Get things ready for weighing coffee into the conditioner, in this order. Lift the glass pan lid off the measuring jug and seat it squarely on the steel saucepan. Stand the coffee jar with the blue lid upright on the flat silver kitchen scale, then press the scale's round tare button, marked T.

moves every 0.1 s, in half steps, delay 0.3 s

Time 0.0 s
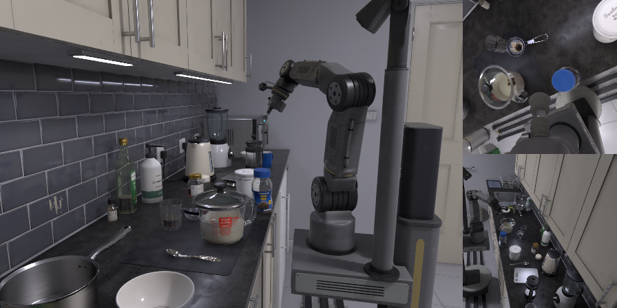C510 R526525551448586500545528585040e576501469

hold
Re510500502
Re525498507
Re533498510
Re533498511
Re534498513
Re534500513
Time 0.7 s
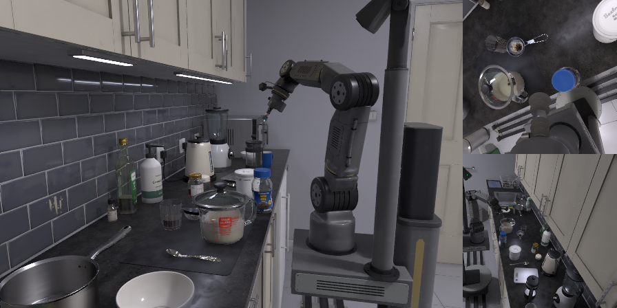C510 R526525551448586500545528585040e579501470

Re532500514
Re532502514
R499502498500498500500e530502513
R492506492504492498500e518502507
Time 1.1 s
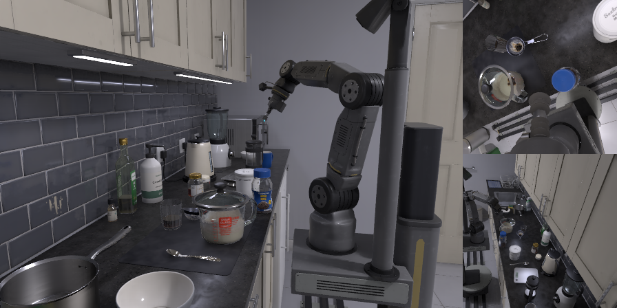C510 R526525551448586499545528585040e586501473

R485514485507486497500e511502500
R478522475513478494500
R474526470515472494500
R470528467515470494500
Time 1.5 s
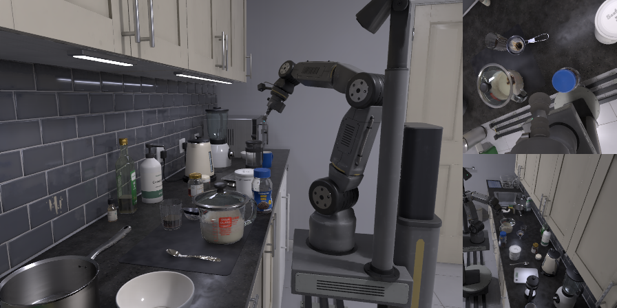C510 R526526550449586499543527586040e592501475

R472528466515470494500e518502505
R473526464517468495500e524502509
R474526466517468495500e518502507
R476528465515468495500
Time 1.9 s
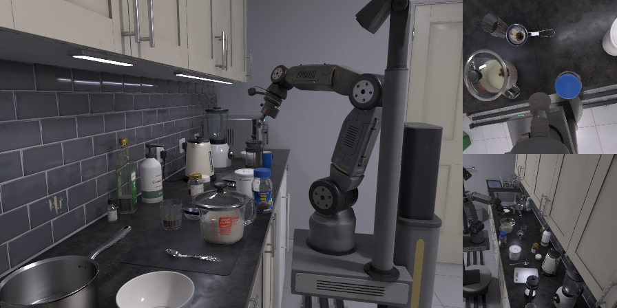C510 R519532543454589498523514596040e594502475

R478526464515468495500
R479524463515470495500
R480522465516470497500
R481522462515468500500
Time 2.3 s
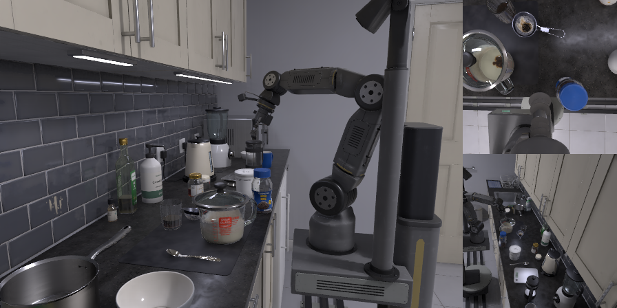C510 R513538535458591499499501600040e598502476

R483522462514468498500
R484522463516468497500
R484522463515468500500
R486520463513468501500
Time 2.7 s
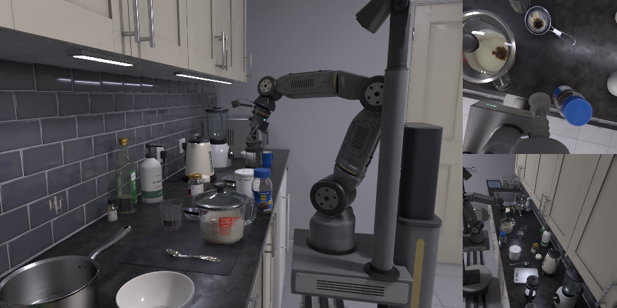C510 R509543527460591500475489596040e600503476

R488520462515468500500
R488520462516468502500
R489518461514468502500
R491518460514468502500
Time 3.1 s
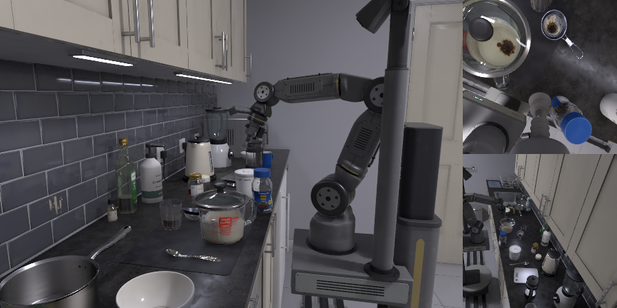C510 R506548518460592501452478585040e602504477

R493518459514468502500
R493516459512468503500
R493516459513468505500
R495516459513468505500
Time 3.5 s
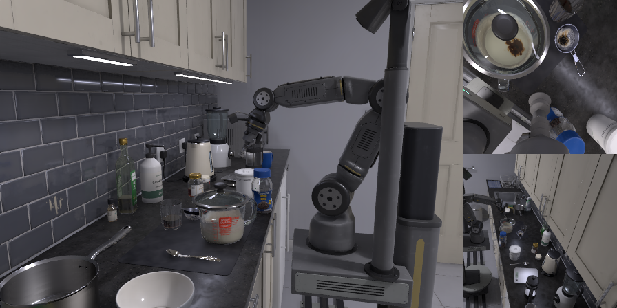C510 R503553510459591502433468567040e606504478

R495516459512468503500
R496516460512468503500
R497516464512470503500
R499510472511478504500
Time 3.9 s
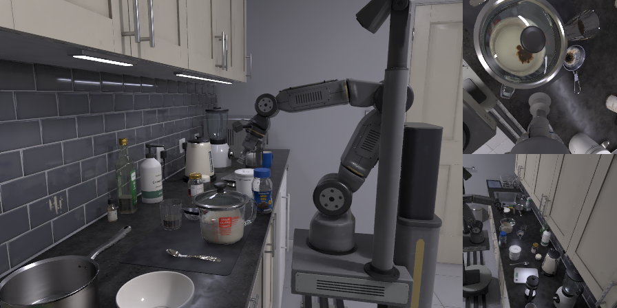C510 R502556500455590501420460545040e609505480

R498508481505486502500
hold
R499500498500498500500
hold
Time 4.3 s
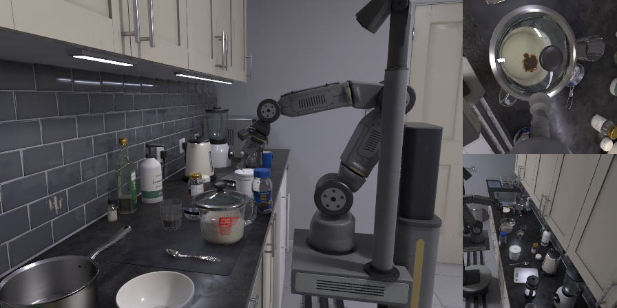C510 R501559493453588499414455525040e611506482

hold
R497520497499500494500
R495540493500500485500
R490552493500500480500
R490556493501500482500
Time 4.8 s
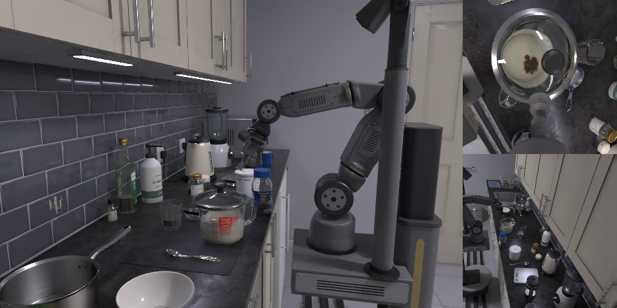C510 R501559492453588499414455523040e611506483

R489552496501500488500
R489540496499500494460
R493528499
R494520501500500500500
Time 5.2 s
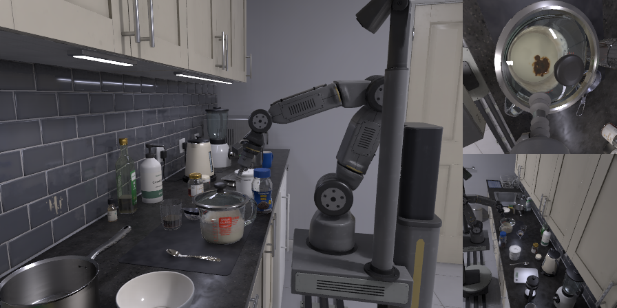C510 R500568491463593499409465523040e601502484

R496516500
R496514500
R496508500
hold
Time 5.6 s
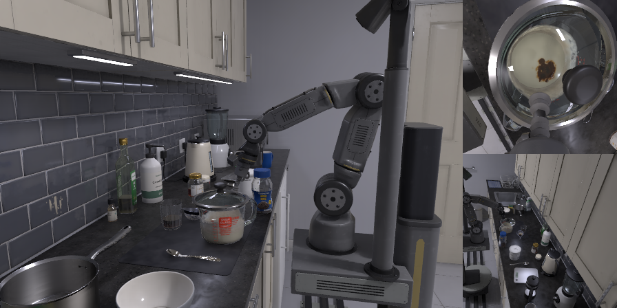C510 R498577491468595499408469523040e596500486

hold
hold
hold
R498496501
R498486501
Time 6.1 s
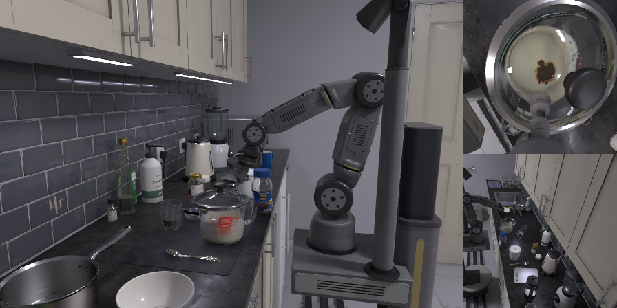C510 R497578491467594499408468523000e595500486

R500476500501500502500
R499470498
R492456491501500506500
R483444481500500511500
R480450474500500511500
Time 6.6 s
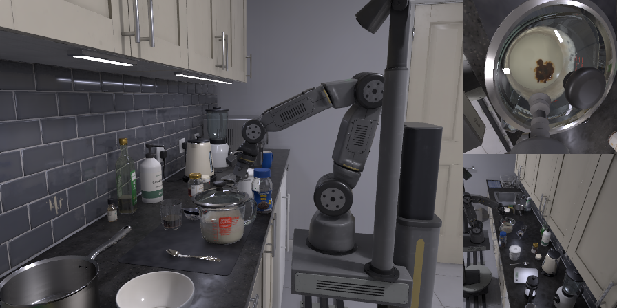C510 R497577491468595499408469523000e596500485

R480468474500500509500
R486484484
hold
R499498498
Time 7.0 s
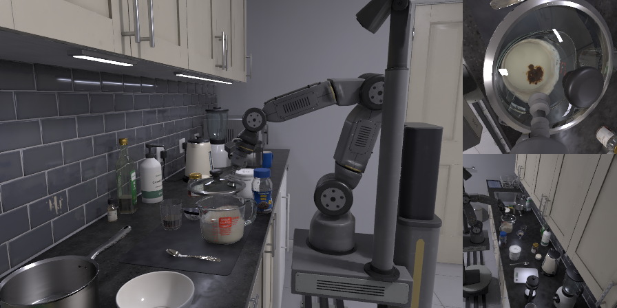C510 R494566487462593499410463523000e598501484

hold
R500498500 B500501500
R501498502499500503500 B500509500
B500523500
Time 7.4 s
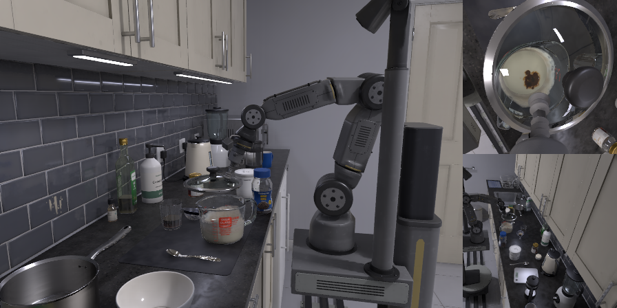C510 R492564485460592499411462523000e597501484

B500538500
B500549500
B501553500
B501551500
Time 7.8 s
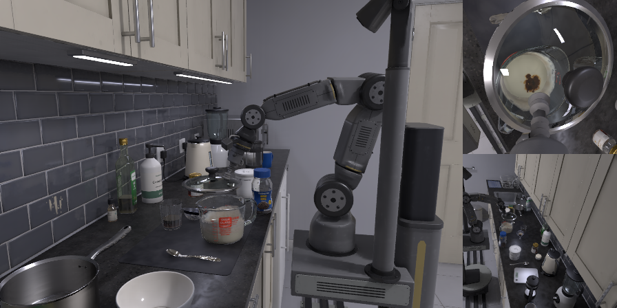C510 R491564481460591498411461524000e597501480

B500543501
B500530501
R501498502 B500514500
hold
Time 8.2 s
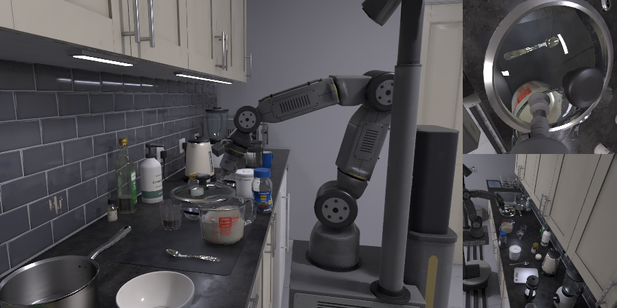C510 R486564459460592499411461523000e592501458

hold
hold
hold
hold
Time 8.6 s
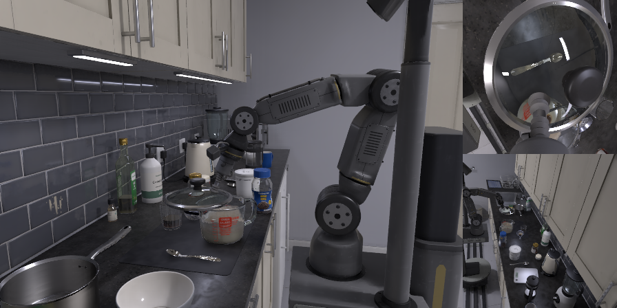C510 R484564450460592499411461523000e590501450

R484500488500498500500
R463500470500494500500
R442502458501492502500
R429502448501490502500
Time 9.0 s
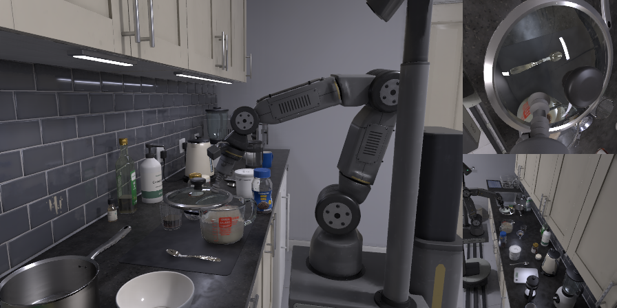C510 R484564450460592499411461523000e590501450

R422502442501488502500
R421502441501488502500
R421502439499488503500
R419502440498488501500
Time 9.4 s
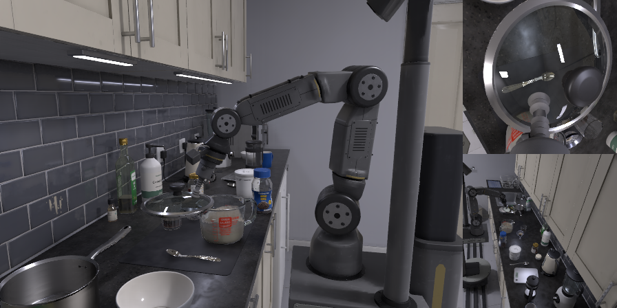C510 R470565440461592497409462517000e576498453

R419502440500490500500
R421504439501490502500
R421506439501488502500
R419508440501488502500
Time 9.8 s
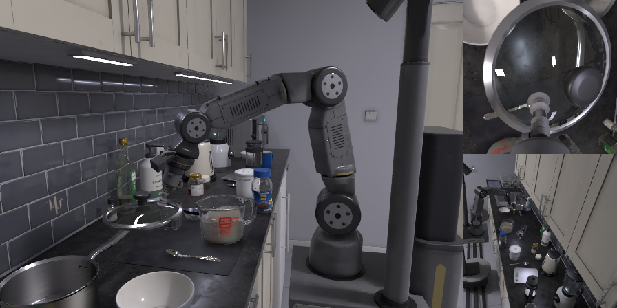C510 R452565427462592493408462508000e554499459

R420512441501488502500
R421514441499488503500
R424516442499488503500
R431516447501490502500
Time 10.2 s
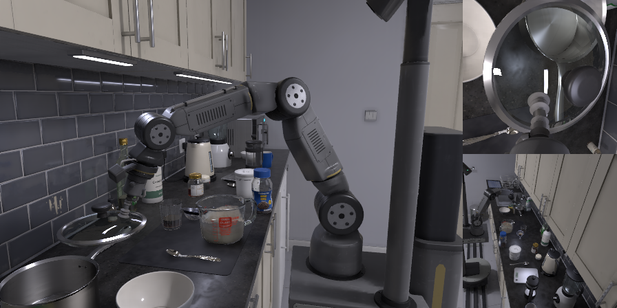C510 R434567413463592491407463500000e531506460

R447514460501492502500
R464510472501494502500
R481504487
R494500496
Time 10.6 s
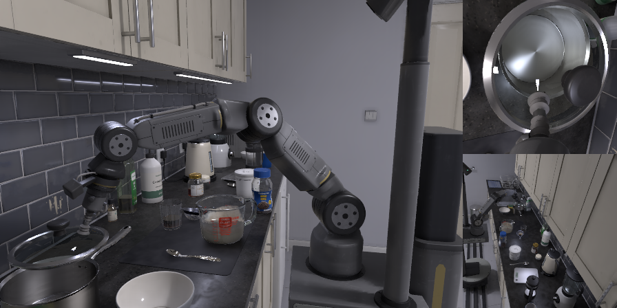C510 R420571403464592488407463493000e513519453

hold
hold
R502516499499498503500
R504532498498498505500
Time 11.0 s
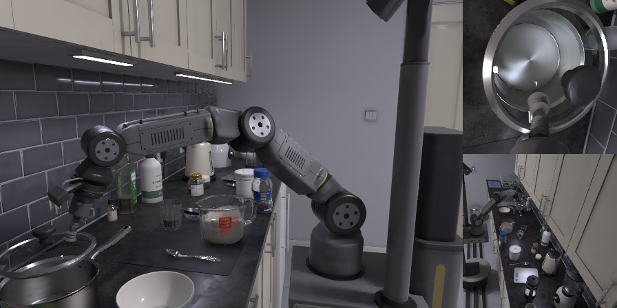C510 R415573399464592488408462491000e508525450

R502536499498500505500
R500532500
R500526500499500503500
R502520499
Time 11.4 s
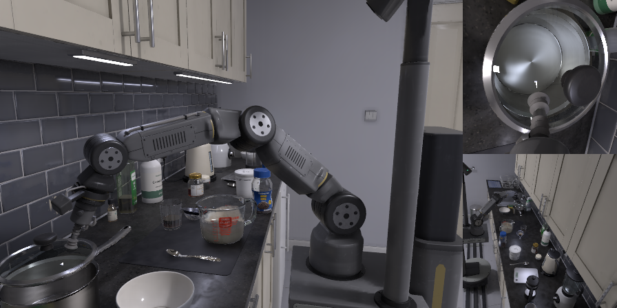C510 R415578399462592487409461490000e508524450

R503516501
R501514502
R500512500
R500512500500500500530
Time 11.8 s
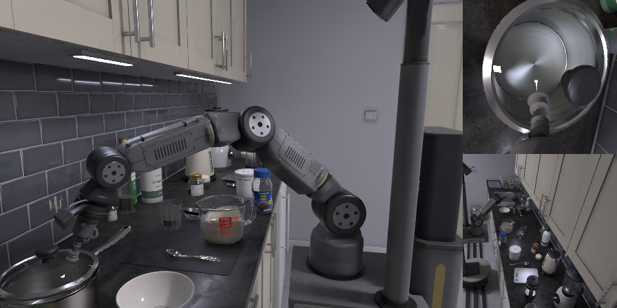C510 R415583398461591487409460490000e508524451

hold
hold
hold
hold
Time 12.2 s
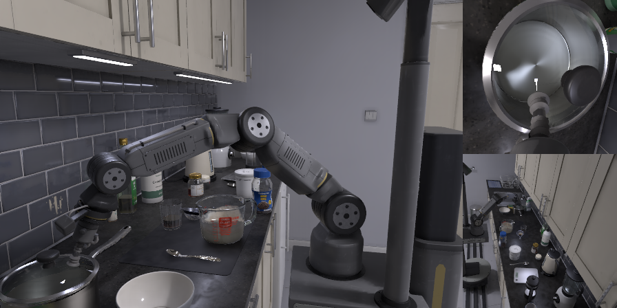C510 R415586399461591486409460491000e507525451

hold
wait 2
R508480503
R518458507
R532444519500504500500
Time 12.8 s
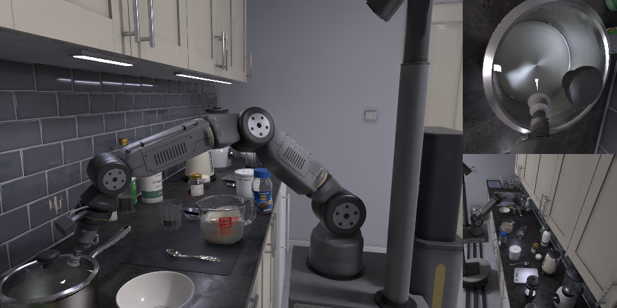C510 R415586399461591487409460490040e507525451

R540442531500508500500e544456526
R552450549500514500500
R558464568500520500500
R562476576501522502500
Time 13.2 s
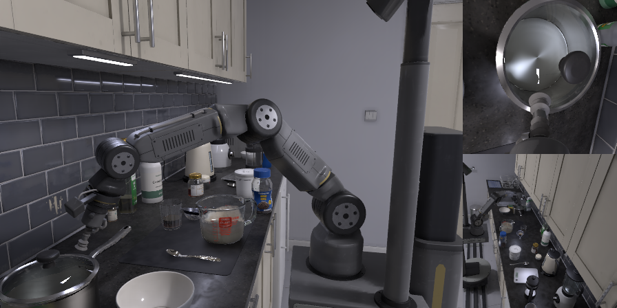C510 R420577402460591487409459492040e512520452

R561482580501524502500
R562484582500526500500
R562484582500526500500
R562486582500524500500
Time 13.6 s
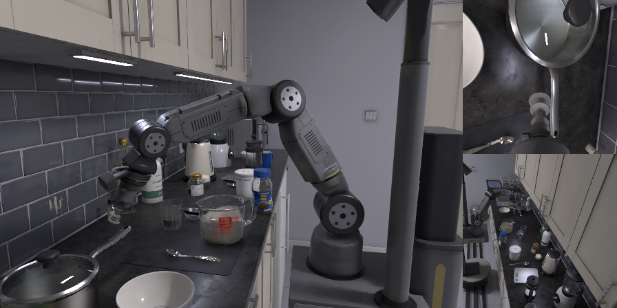C510 R432570414458590492409458504040e528508459

R560486583502524499500
R559486583502526499500
R558488582500526500500
R557488584500524500500
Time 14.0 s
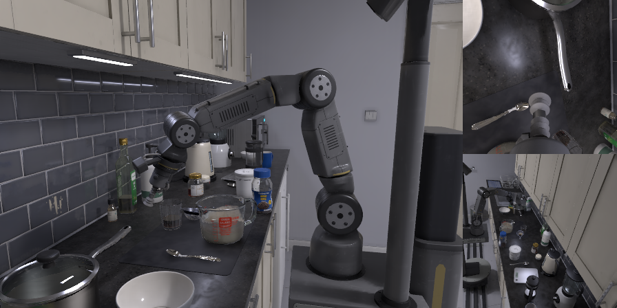C510 R447566435456590502413457523040e547500460

R556488587500524500500
R556490587501526502500
R555490585503526501500
R555490585502524499500
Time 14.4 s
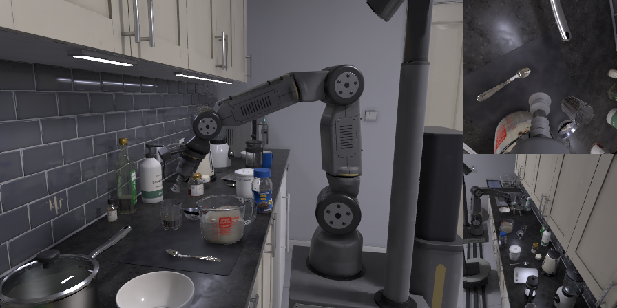C510 R460563454457590510419457540040e564497458

R553492586500524500500
R554492588501526502500
R554492588501526502500
R554490588500524500500
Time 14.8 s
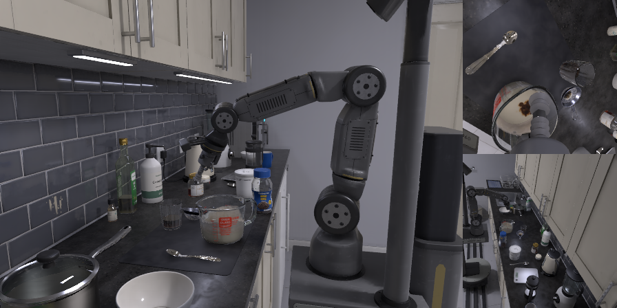C510 R473561473459589518429456554040e577498454

R556490587500524500500
R557492584503526501500
R560492583503526501500
R562492582500524500500
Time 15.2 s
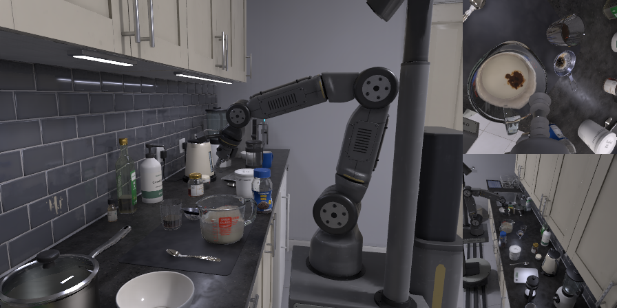C510 R485559493462589526441455567040e584499451

R563492579500524500500
R567494578501526502500
R570494574501526502500
R573494573502526499500
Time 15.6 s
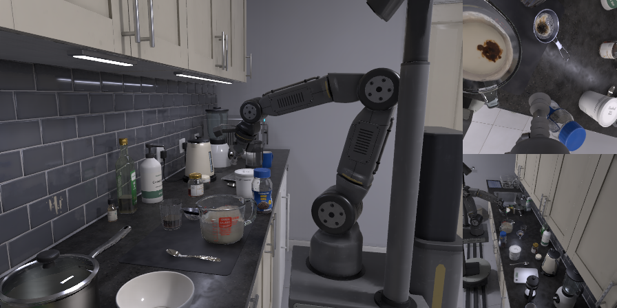C510 R499557511466588533455454577040e588500448

R574494570502526499500
R573494566501524502500
R568494560501522502500
R553496546500518500500
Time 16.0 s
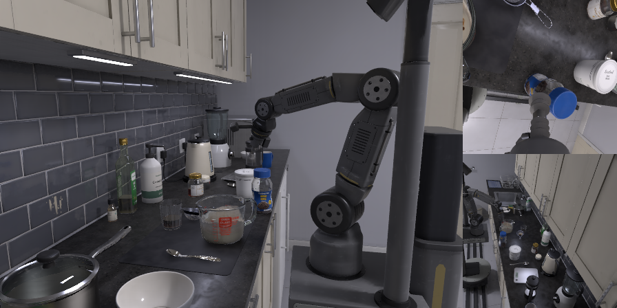C510 R512556526472588539469454583040e588501446

R535498530500512500500
R518500516
hold
hold
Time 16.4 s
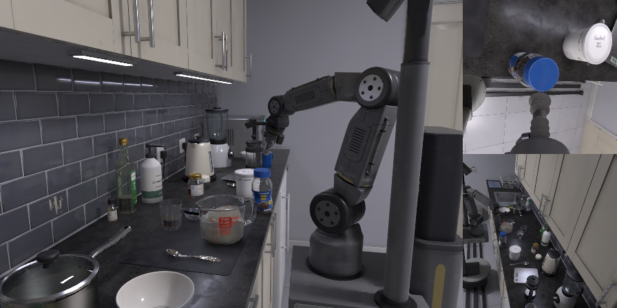C510 R528555539478588543485454587040e587501446

hold
R497506503494500496500
R493512510488500492500
R490520517480500489500
R490524522475500487500
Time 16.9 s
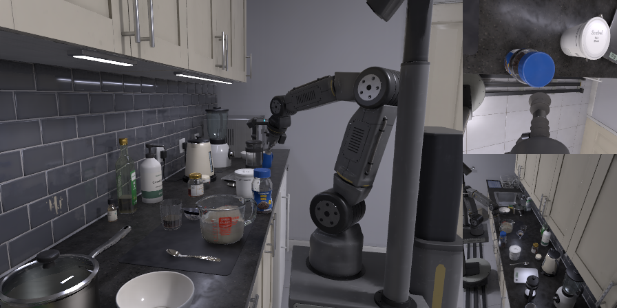C510 R529555540478588543486453587040e586500446

R488528523472500486500
R488528523472500486500
R487528521475500487500
R489530520477500488500
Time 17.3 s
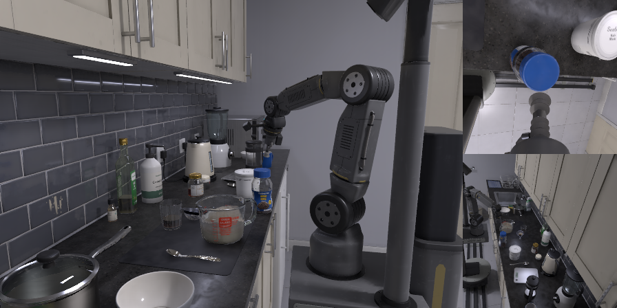C510 R527559544486594530483468593040e578498455

R495532513483500492500
R498532505491500495460
R501526502
R500520500
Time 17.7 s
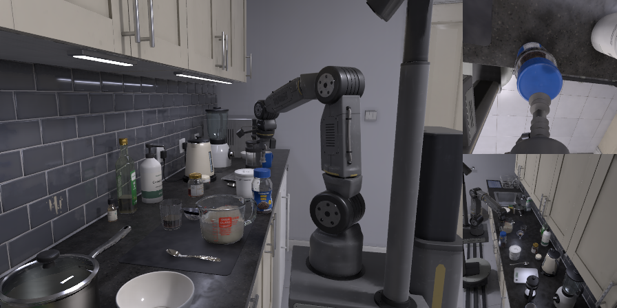C510 R525565548494599513481486597040e566497467

R500516500
R500514500
R500508500
hold
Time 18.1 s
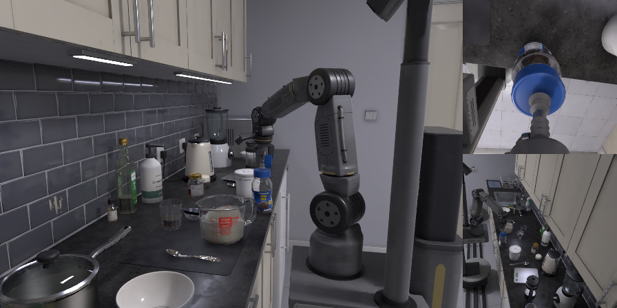C510 R525572549498600507480493598000e563498471

hold
R500494500
R500482500
R500462500
R500444500
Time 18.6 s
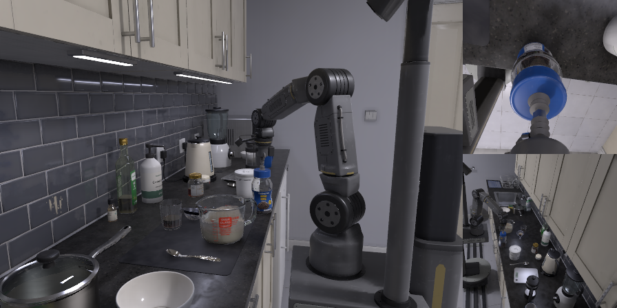C510 R525573549498600507480493598000e562498471

R500420500
R502404504
R505402515
R506410528
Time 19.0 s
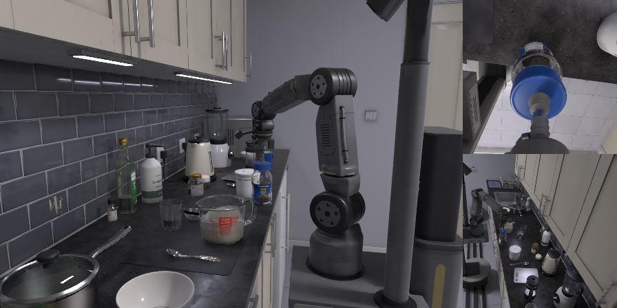C510 R525566550498600507480493598000e564498470

R506432533
R506456528
R503478516
R502492505
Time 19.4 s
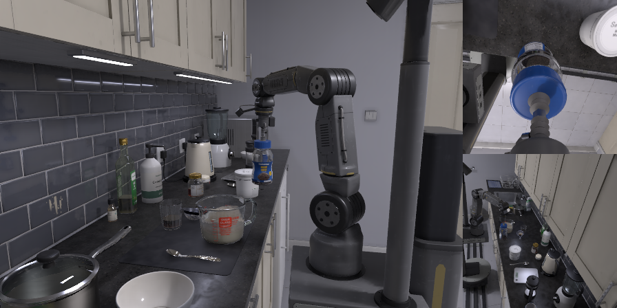C510 R526543554498600507480493598000e563498470

hold
hold
hold
hold
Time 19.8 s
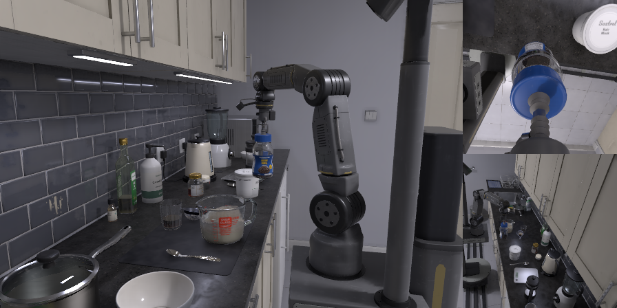C510 R526540557498600507480493598000e561498473

B500497500
B500491500
B500482500
B499472500
B499463501
B500455501
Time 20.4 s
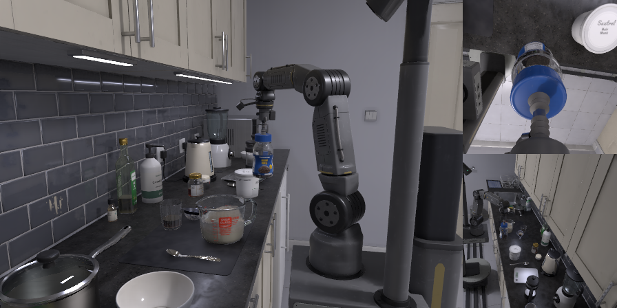C510 R526540558498600507480493598000e561498475

B500449500
B500443500
B500438501
B499435501
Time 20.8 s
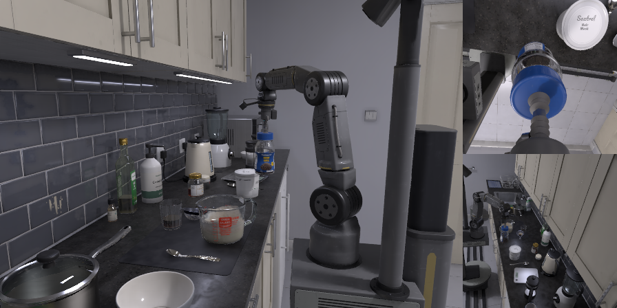C510 R530540573498600507480493598000e565498490

B499434501
B500434501
B499434501
B499436500
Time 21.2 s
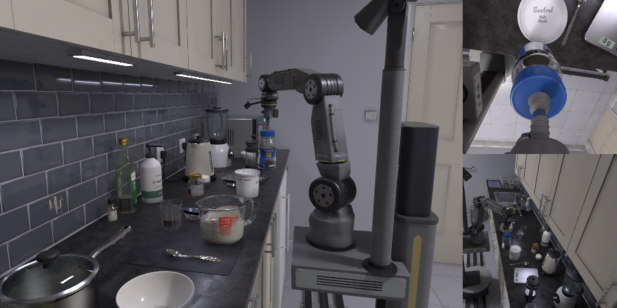C510 R535540600498600507480493598000e571498516

B500440500
B499445501
B499451501
B500458500
